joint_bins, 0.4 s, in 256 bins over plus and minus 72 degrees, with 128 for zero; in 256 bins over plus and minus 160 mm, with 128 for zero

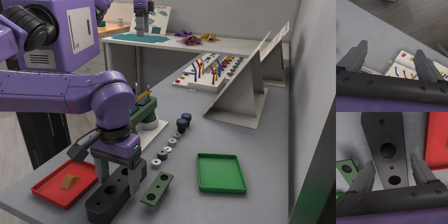R joints 145 101 30 104 -67 -105 -31, 402 -515 883, 0 0 -100, -95 31 0, 72. L joints 142 40 68 123 100 99 -138, 345 98 1114, 0 0 -100, 0 100 0, 94. Torso joints 747. Base. Camera 546 -909 1269, -8 89 -46, 99 10 2

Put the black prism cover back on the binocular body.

128 128 130 128 130 126 129 134 128 128 128 128 128 128 128 255 128 128 128 128
